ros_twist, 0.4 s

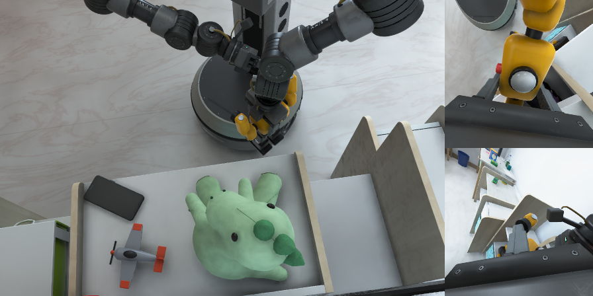R 287 344 357, -25 93 -27, 58 37 72, 0. L 406 377 286, 5 -9 -99, 19 98 -8, 70. Camera 821 659 1280, -26 -30 -92, -61 79 -8

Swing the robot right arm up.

right_twist: {linear: {x: 0.002, y: -0.003, z: 0.003}, angular: {x: 0.00, y: 0.00, z: 0.00}}
right_gripper: {position: 0.001}
left_twist: {linear: {x: 0.000, y: 0.000, z: 0.000}, angular: {x: 0.00, y: 0.00, z: 0.00}}
left_gripper: {position: 0.060}
